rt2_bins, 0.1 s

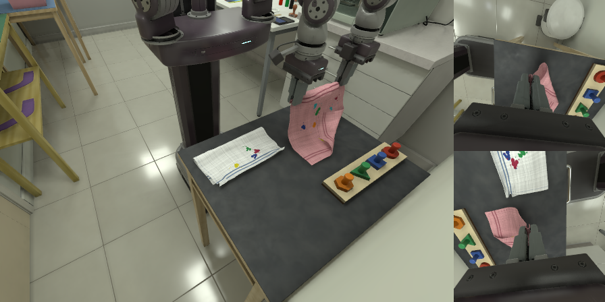R 439 40 919, 2 1 -100, -100 1 -2, 8. L 438 245 918, 0 -1 -100, 100 -1 0, 8. Base. Camera 762 -396 1256, -56 37 -74, 53 85 2

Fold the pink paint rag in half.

0 139 128 143 132 120 129 243 140 128 143 127 124 128 242 128 128 128
